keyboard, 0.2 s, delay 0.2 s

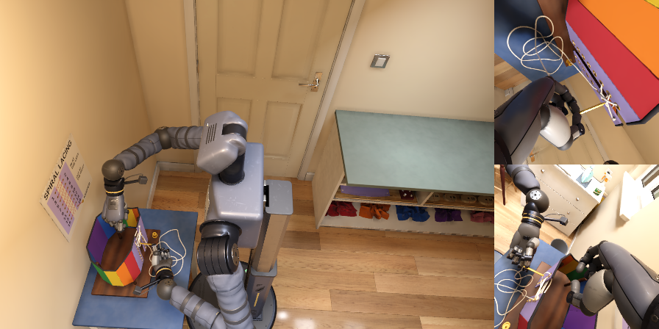R -361 1214 644, 6 100 4, -4 4 -100, 6, tips 17 32 106, 18 62 108, 7 44 74, -9 40 66, -22 39 59. L -273 1352 634, -31 -27 91, 9 -96 -25, 0, tips 17 -37 107, 19 -52 108, 7 -44 67, -10 -41 60, -21 -40 54. Base. Camera 1600, 6 79 61, 100 -7 0

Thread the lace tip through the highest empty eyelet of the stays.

R> d1 f14 s1 j3 L> a3 f16
